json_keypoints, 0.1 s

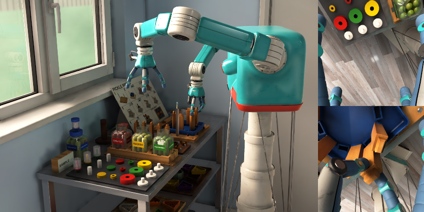R 257 -357 136, 1 -2 -100, -93 36 -1, 11, tips 0 -12 123, 76 0 121, 0 13 123, -76 0 122. L 479 104 369, 0 0 -100, 0 -100 0, 126, tips 0 73 123, 73 0 123, 0 -73 123, -73 0 123. Base. Camera 346 1711 732, 5 -96 -27, -100 -5 -1
{"right": {"points": [256.2, -354.7, 256.0, 271.6, -362.1, 136.2, 242.6, -351.0, 135.8], "thumb": [0.0, -11.9, 122.5], "index": [75.6, 0.0, 121.4], "middle": [0.0, 12.5, 122.5], "ring": [-75.7, 0.0, 121.9]}, "left": {"points": [479.1, 104.5, 489.2, 479.0, 31.4, 369.3, 478.9, 177.5, 369.2], "thumb": [0.0, 72.7, 123.1], "index": [72.8, 0.0, 123.1], "middle": [0.0, -72.8, 123.1], "ring": [-72.8, 0.0, 123.1]}, "base": [0.0, 0.0, 0.000]}

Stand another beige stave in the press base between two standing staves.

{"right": {"points": [260.4, -355.9, 245.7, 270.6, -361.3, 125.9, 251.9, -354.2, 125.6], "thumb": [0.0, -3.4, 118.0], "index": [75.2, 0.0, 121.6], "middle": [0.0, 0.0, 116.0], "ring": [-76.0, 0.0, 121.7]}, "left": {"points": [479.0, 104.3, 489.2, 478.9, 31.3, 369.3, 478.9, 177.4, 369.2]}, "base": [0.0, 0.0, -0.001]}
